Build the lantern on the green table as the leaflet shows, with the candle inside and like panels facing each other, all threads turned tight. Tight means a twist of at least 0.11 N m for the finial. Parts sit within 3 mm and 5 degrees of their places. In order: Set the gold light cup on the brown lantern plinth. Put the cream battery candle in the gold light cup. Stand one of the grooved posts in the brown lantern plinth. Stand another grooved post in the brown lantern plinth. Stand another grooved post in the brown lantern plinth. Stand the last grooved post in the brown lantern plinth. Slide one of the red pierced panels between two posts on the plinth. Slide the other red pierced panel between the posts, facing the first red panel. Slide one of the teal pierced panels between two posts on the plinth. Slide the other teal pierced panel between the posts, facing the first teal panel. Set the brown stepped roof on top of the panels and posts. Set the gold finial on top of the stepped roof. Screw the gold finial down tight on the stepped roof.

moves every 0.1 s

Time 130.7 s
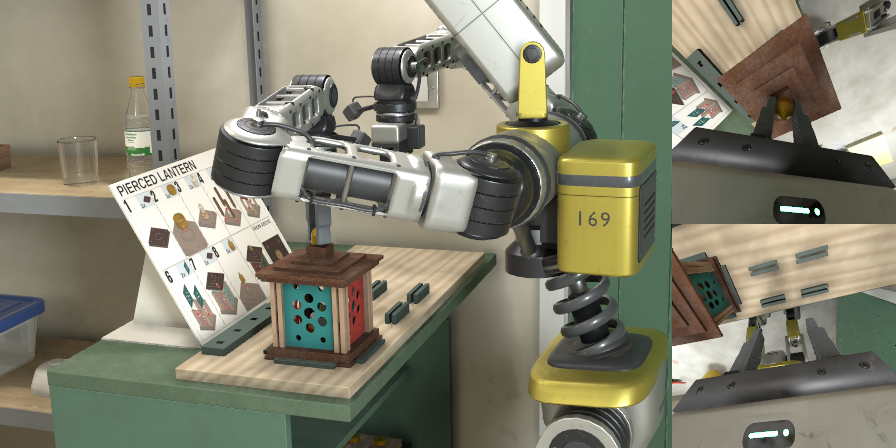C513 R523595694500600500538500593059e564538754 L491601652500600500539500408023e473557583

L500500500500556500500
L500500500500556500500e498508502
L500500500500556500500
L500500500500556500500
L500500500500556500500e499506502
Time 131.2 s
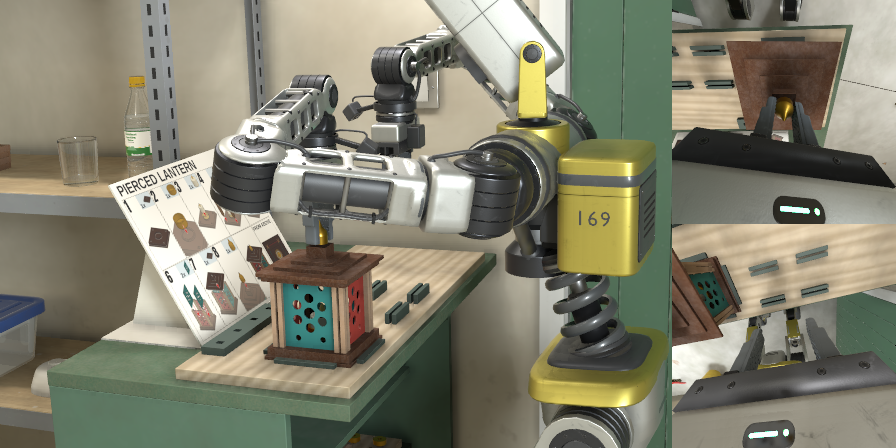C513 R523595694500600500538500593059e564538754 L491601652500600500433500426023e471562585

L500500500500556500500
L500500500500556500500
L500500500500556500500
L500500500500548500500e499505501
L500500500500527500500
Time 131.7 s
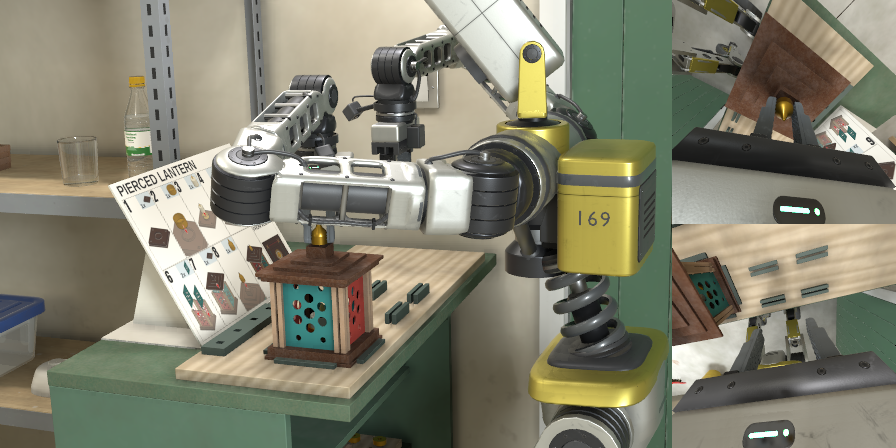C513 R523595694500600500538500593059e564538754 L491601652500600500400500505023e471566586

hold
hold
L500500500500500500510
hold
hold
hold
